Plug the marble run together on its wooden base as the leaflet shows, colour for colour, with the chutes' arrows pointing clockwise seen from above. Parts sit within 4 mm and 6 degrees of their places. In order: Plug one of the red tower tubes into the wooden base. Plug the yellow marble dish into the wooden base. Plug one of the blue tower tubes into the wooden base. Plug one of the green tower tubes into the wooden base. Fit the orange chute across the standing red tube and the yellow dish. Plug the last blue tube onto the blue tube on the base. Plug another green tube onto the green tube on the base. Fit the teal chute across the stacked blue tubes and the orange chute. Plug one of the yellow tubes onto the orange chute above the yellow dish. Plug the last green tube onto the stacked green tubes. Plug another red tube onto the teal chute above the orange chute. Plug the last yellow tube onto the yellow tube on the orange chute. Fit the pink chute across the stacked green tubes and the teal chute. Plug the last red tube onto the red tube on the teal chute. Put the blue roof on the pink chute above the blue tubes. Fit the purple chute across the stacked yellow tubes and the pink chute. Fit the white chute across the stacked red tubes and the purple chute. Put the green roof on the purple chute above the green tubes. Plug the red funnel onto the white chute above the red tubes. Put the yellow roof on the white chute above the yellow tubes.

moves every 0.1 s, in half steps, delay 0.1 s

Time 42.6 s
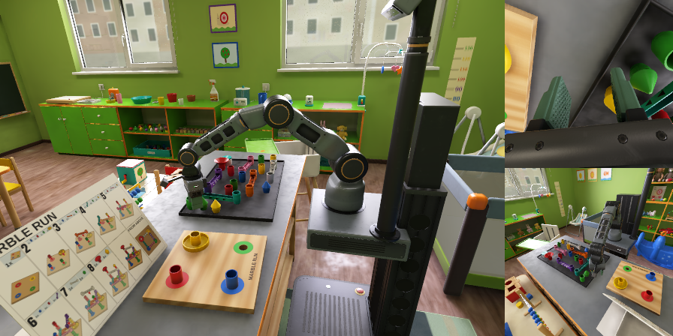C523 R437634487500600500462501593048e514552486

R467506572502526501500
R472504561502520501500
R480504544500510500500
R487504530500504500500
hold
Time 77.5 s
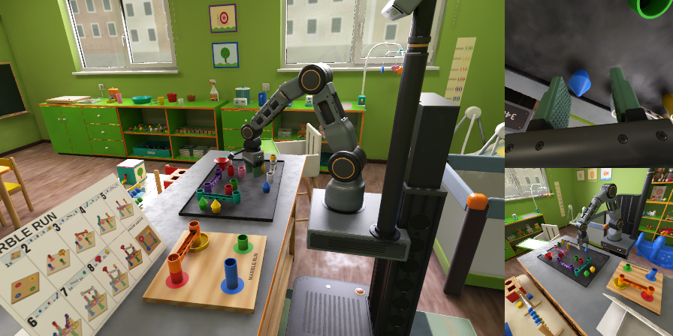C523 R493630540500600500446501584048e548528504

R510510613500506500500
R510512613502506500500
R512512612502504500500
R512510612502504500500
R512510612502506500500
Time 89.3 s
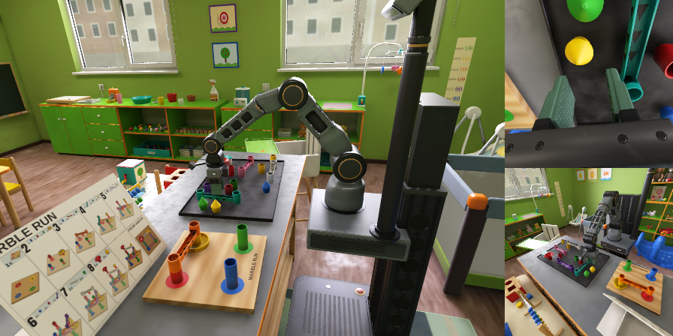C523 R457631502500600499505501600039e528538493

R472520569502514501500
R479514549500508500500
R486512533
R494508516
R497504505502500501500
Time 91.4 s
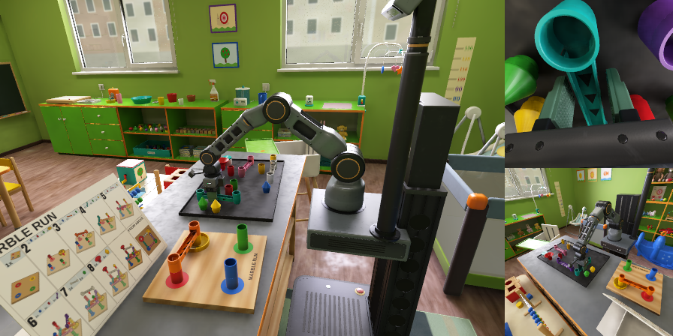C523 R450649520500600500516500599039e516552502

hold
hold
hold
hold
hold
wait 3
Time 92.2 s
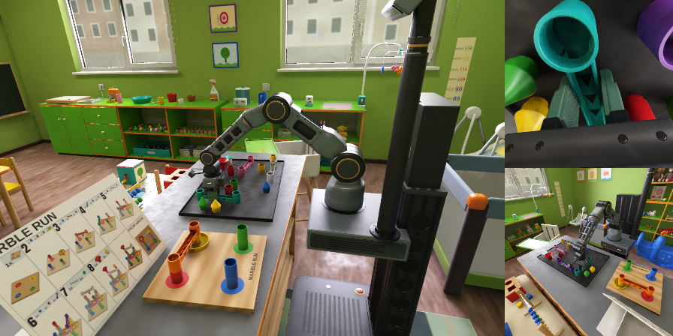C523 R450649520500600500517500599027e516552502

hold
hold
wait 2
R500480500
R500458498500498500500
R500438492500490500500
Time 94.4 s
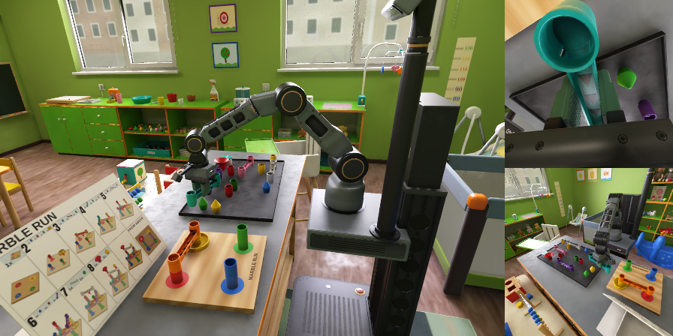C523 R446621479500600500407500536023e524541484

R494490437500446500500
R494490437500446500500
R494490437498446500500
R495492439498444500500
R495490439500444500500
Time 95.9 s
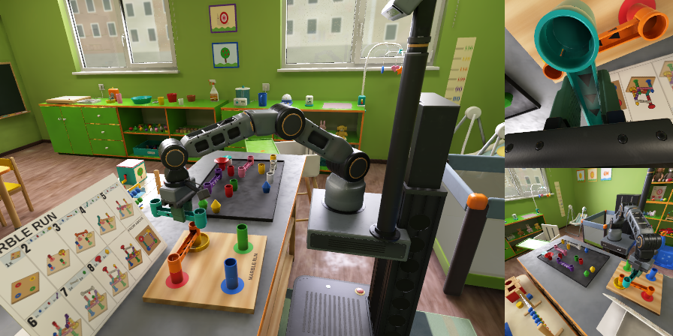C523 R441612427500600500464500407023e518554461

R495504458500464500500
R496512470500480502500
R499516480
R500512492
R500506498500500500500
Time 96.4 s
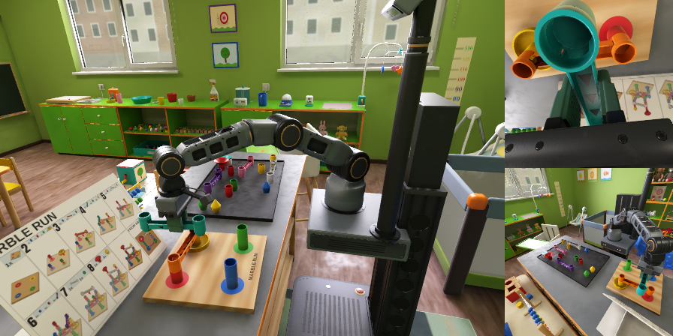C523 R440614418500600500485500401023e516560456

hold
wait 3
R499500502
hold
hold
hold
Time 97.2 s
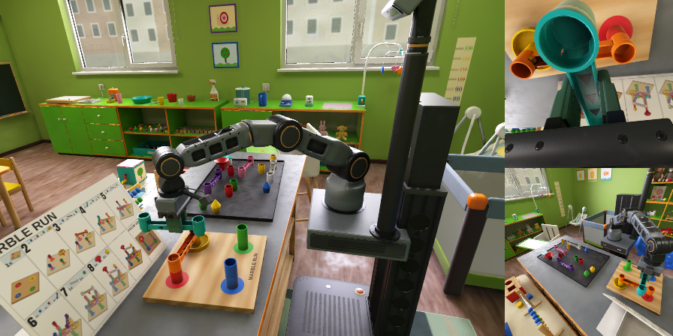C523 R440614418500600500485500401023e516561456

R511506493
R523512484
R535516475
R543520468
R547520465
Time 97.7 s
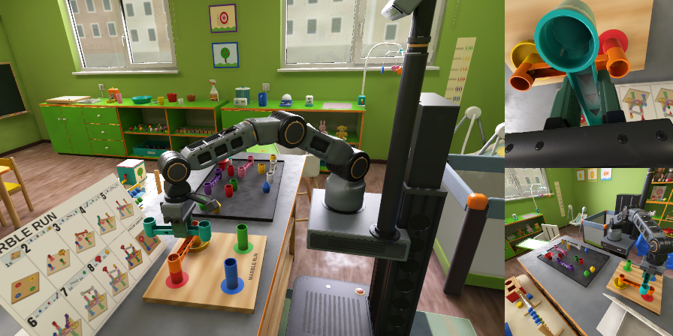C523 R444616415500600500485500401023e518558455

R548520463500502498500
R545520466
R542518469
R535516475
R528512480
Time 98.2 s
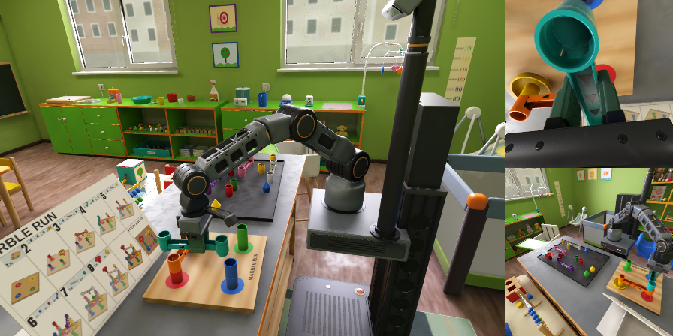C523 R458622405500600500484500401023e524553451

R519510485
R514508490
R507510496
R502512500
R500516500
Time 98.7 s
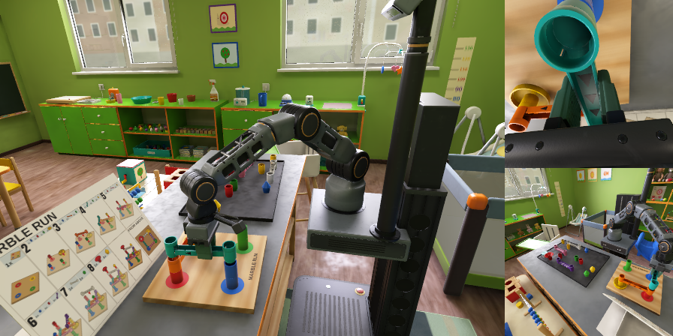C523 R462624402500600500484500401023e527551450

R500518500
R500518500
R500516500
R500512500
hold
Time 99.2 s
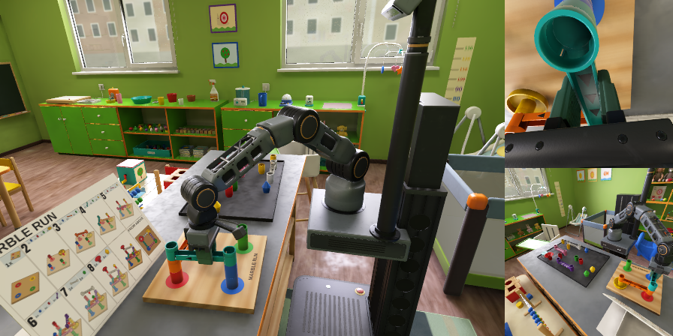C523 R462628402500600500484500401023e526553449

hold
R500504500500500500516
R500502500
hold
hold
hold
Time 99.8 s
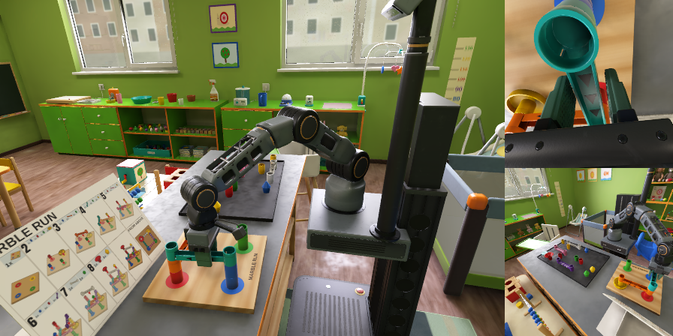C523 R462628402501600500484500401039e526553449

hold
R500482502500500502509
R501460506500502502500
R507446527500510500500
R513448552500520498500
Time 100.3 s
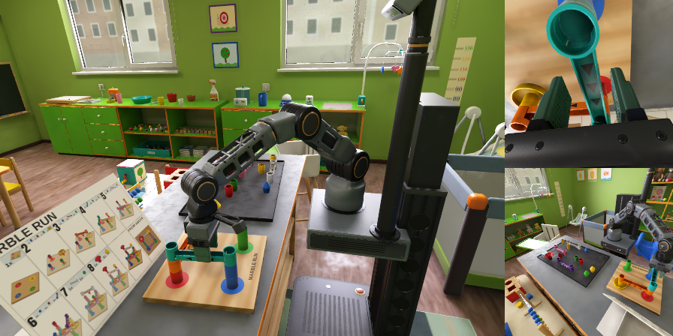C523 R462622403500600500482500402048e527551450

R520464579500528500500
R524484595500534500500
R526500603500536500500
R527506605500536500500
R526508603500536498500
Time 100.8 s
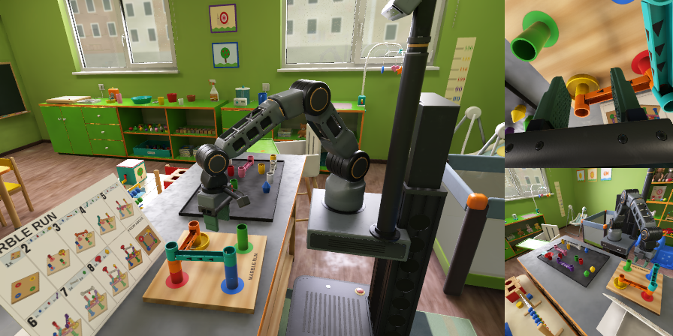C523 R468616427499600500455499411048e536537463

R526510603501536498500
R526512603502536500500
R528512602502536500500
R528512602500536500500
R526512603500536500500
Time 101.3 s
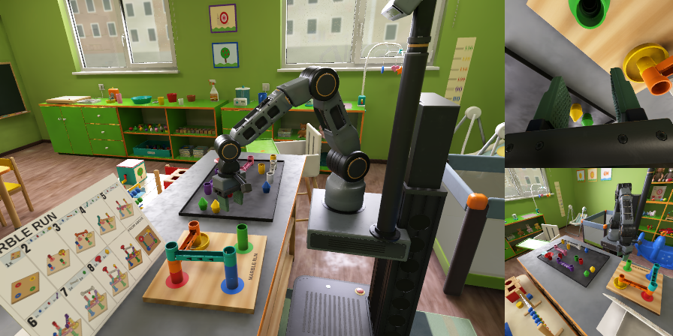C523 R475618452500600500429500429048e545529476

R526512603502536500500
R526512603502536500500
R524512603502536500500
R524512603502536500500
R524512603502536500500
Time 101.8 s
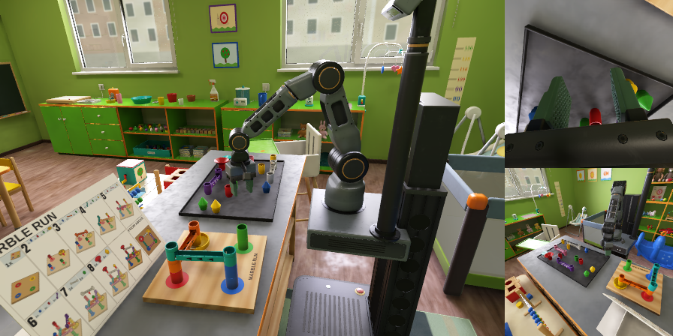C523 R482621480500600500409500458048e552525485

R526512603500536500500
R527512605500536500500
R524512603502536500500
R526512603502536500500
R527514605502536500500
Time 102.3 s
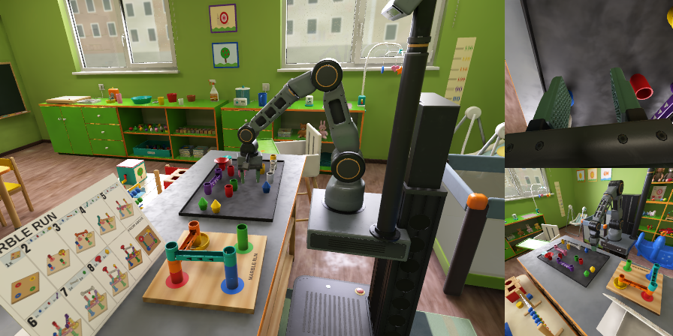C523 R490624511500600499400500495048e555524492

R525514605502536500500
R524512603502536500500
R525512605500536498500
R525512605500536500500
R525514605502536500500
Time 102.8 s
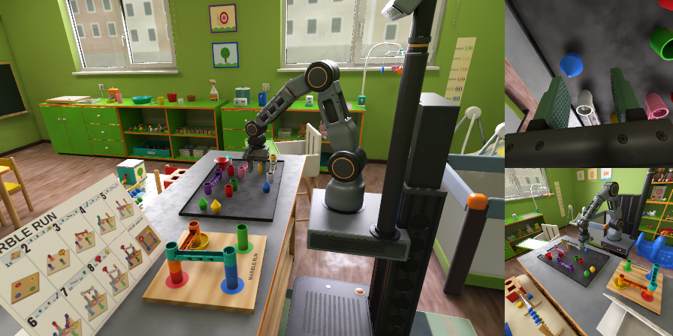C523 R498627539500600499404500529048e553526501

R527512605502536500500
R525512607502536500500
R525514605502536500500
R525514605502536500500
R525514605500536500500
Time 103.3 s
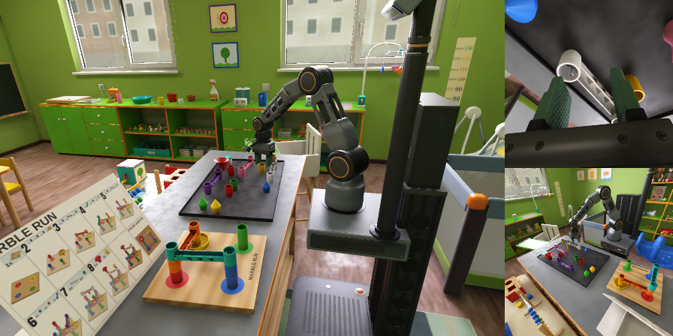C523 R505630567500600500420500560048e551531515

R527512605500536500500
R527512605502538500500
R525514605501536498500
R525514605500536500500
R526514601500536500500
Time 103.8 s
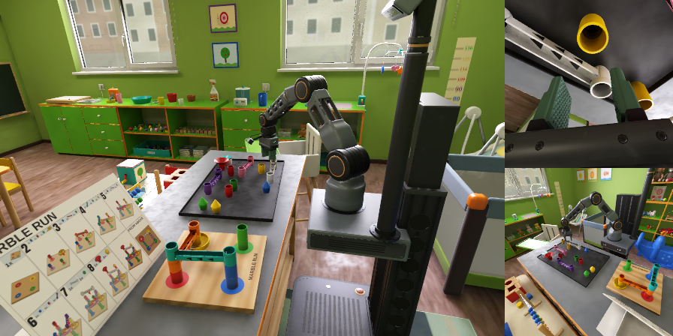C523 R512632593500600500443500582048e549541531

R524512595502534500500
R519512584502528500500
R517510568502522500500
R512508548502514500500
R508506533
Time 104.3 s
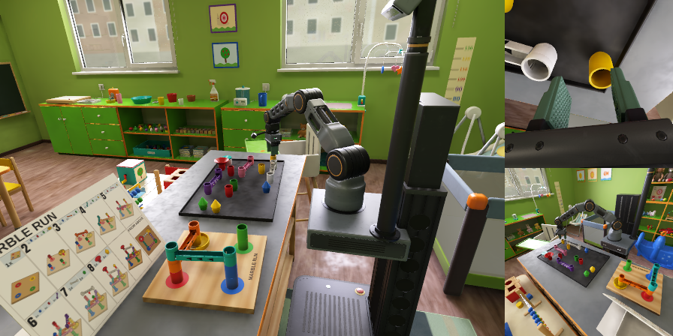C523 R519635618500600500470500595048e550555545

R502504516
hold
hold
hold
R500514500
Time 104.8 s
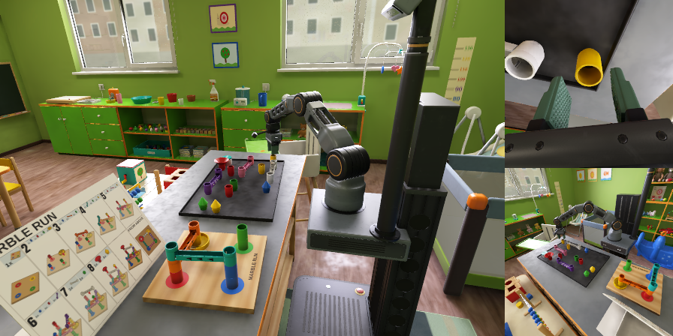C523 R519635621500600500471500596048e550558548

R502530500
R502542500
R502546500
R500540500
R500528500
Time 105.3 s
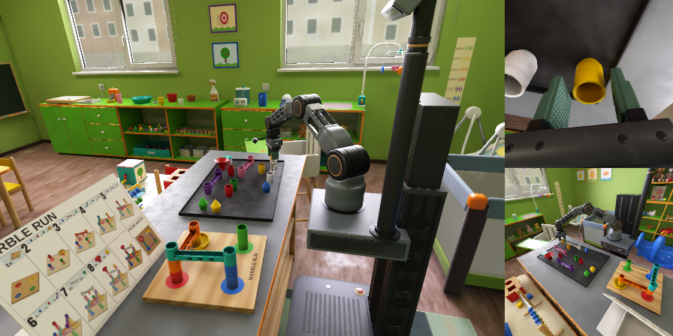C523 R519643621500600500471500596048e550561549

R500516500
hold
hold
R500500500500500500460
R500500500500500500460
R500502500500500500460
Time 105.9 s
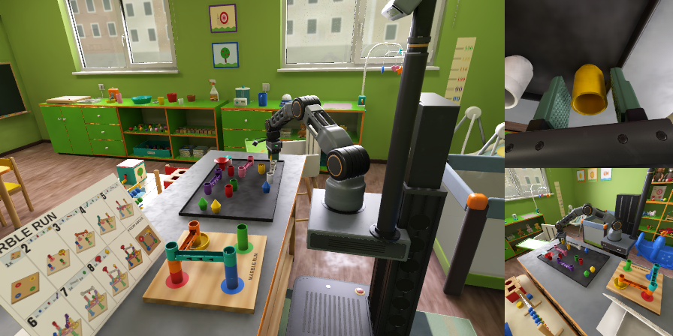C523 R519646621500600500471500596048e549563550

hold
R500502500500500500460
hold
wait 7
R500504498
hold
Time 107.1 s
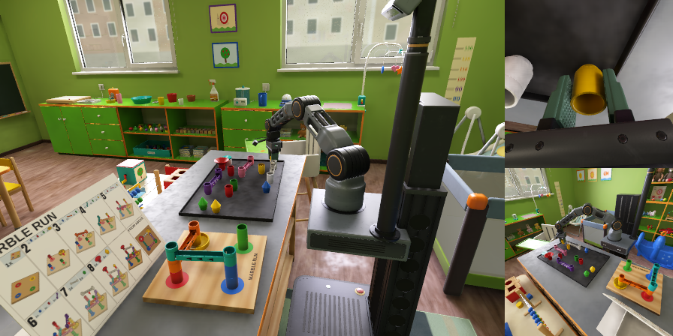C523 R519646621500600500471500596033e549563550

hold
R500502500
hold
R500498500
R500482500
R500460498
R495436487
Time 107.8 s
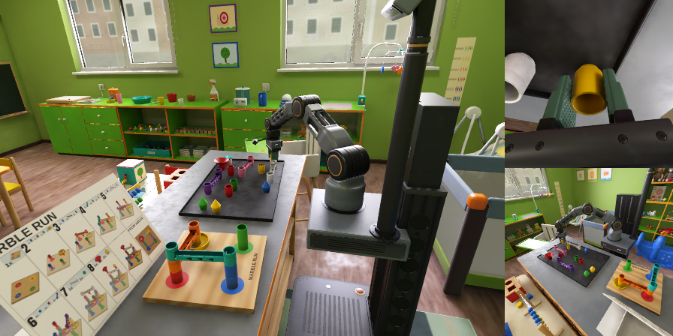C523 R519643621500600500471500596033e549562550

R486422470
R474432440
R464454416
R459472405498500500500
R458482401
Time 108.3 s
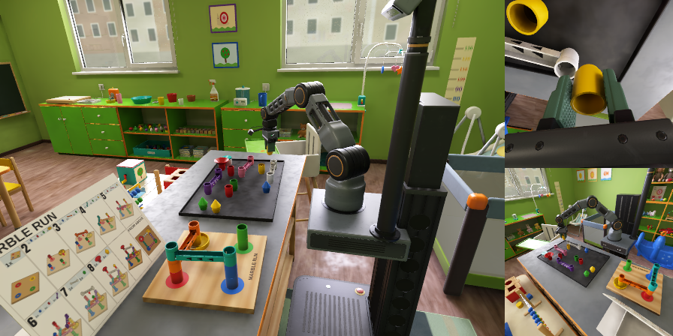C523 R513627606500600501471499596033e550548539

R456490402
R456494400
R456496400
R458496399
R458496399
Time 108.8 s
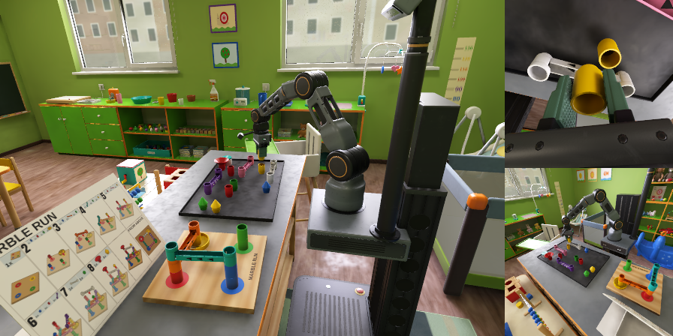C523 R502624579500600500471500596033e548536523

R455496398
R456496400
R456496400
R456496400
R456496400
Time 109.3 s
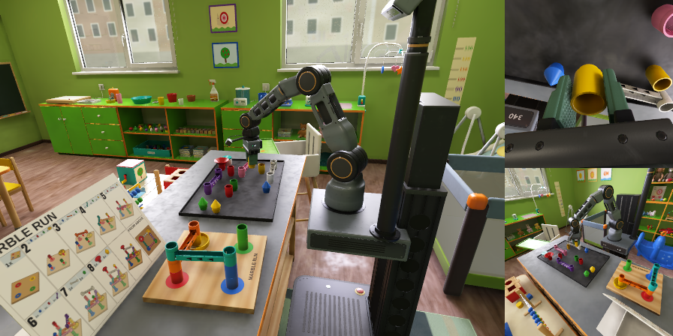C523 R490622551500600501471499596033e548530509

R456496400
R456496400
R455496398
R456496400
R456496400
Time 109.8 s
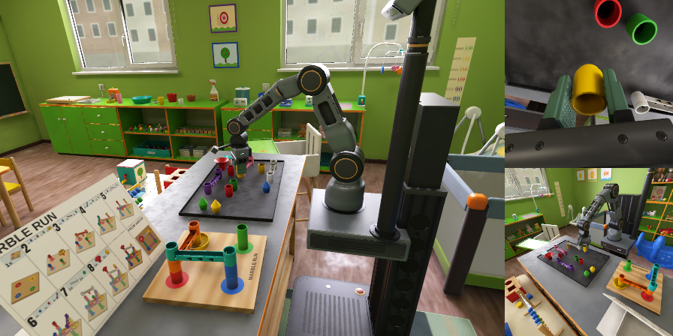C523 R479621526500600501471499596033e546528499

R456496400
R456496400
R455496398
R455496398
R456496400
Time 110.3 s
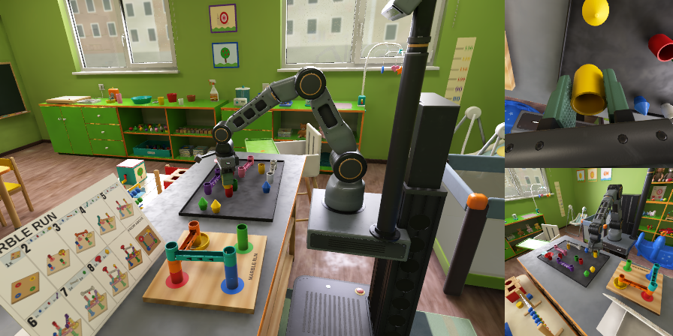C523 R468619498500600501471499596033e541530490

R456496400
R456498400
R456498400
R456500400
R458502401
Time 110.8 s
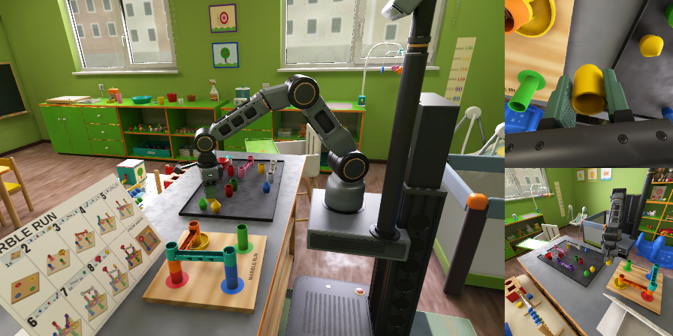C523 R454617468500600501471499596033e532535480

R460504407498500499500
R465508420
R471512435
R483516457
R490520476
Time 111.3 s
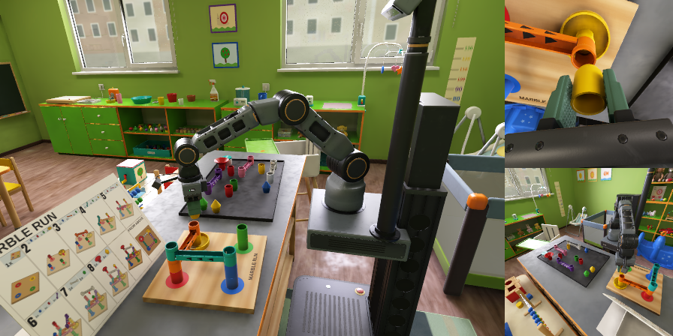C523 R445618446500600500471500596033e522545470

R496514491
hold
R500502502
hold
hold
hold
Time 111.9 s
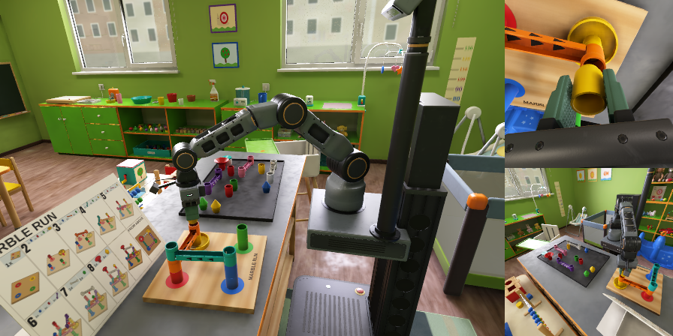C523 R444621444500600500471500596033e521547468

R499504504
R498506509
R500510508
R501512504
R500516500
R500518500
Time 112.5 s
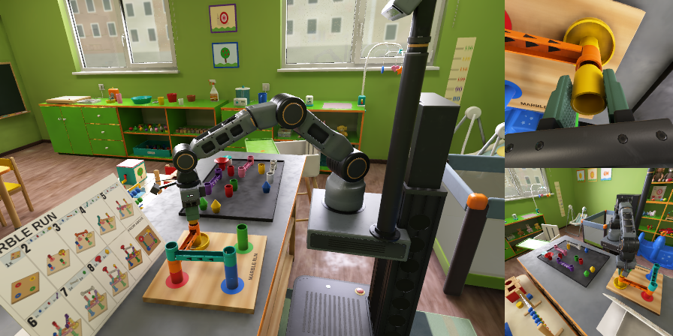C523 R444622445500600500471500596033e520548469

R500518500
R500518500
hold
hold
R500504500500500500515
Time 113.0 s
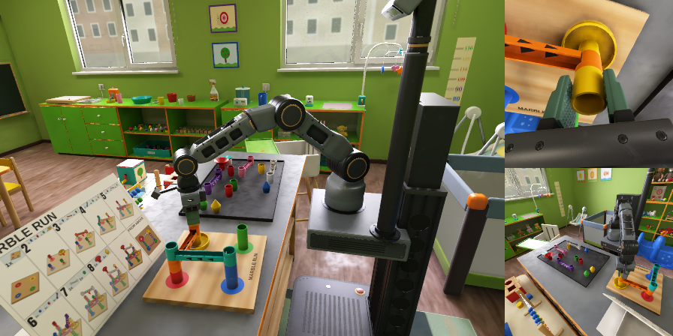C523 R444626445500600500471500596033e519549469

R500502500
hold
hold
hold
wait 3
R500482500
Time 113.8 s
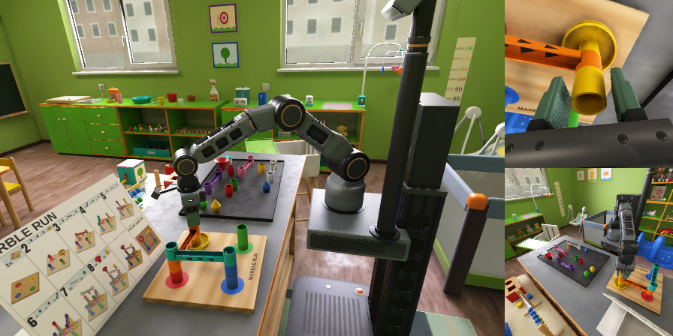C523 R444626445500600500471500596048e519549469

R500460502
R504440516500498500500
R508432533
R516452562500496500500
R523484589500492500500
